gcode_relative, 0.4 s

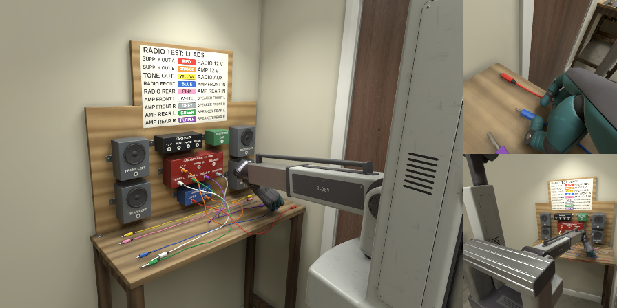R 706 -175 875, 26 -40 -88, -90 -43 -7, 5, tips 18 31 104, 18 65 105, 7 37 87, -8 31 79, -18 32 70. Base. Camera -273 644 1419, 83 -50 -24, -51 -86 2

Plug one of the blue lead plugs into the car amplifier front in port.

G91 G1 X4.0 Y-9.9 Z-28.7 A-0.1 B0.1 C0.6 S5.4
